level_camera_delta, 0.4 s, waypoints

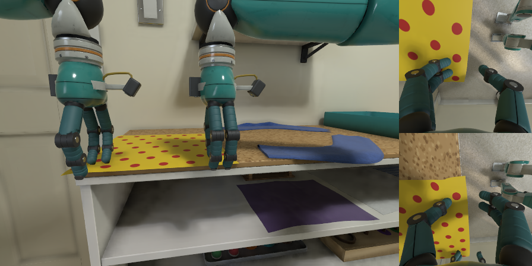R 29 98 304, 0 100 -5, 15 -5 -99, 50, tips 0 -35 146, 12 33 146, -12 33 146. L -175 98 271, 1 100 -5, 16 -5 -99, 50, tips 0 34 145, 12 -35 146, -12 -32 146. Base. Camera 897, 0 19 98, 100 0 0

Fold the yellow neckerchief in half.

R500504496498500500496t500504500i500500500m500500500 L498503497498499500497t500500500i500505500m500500500 B500500500
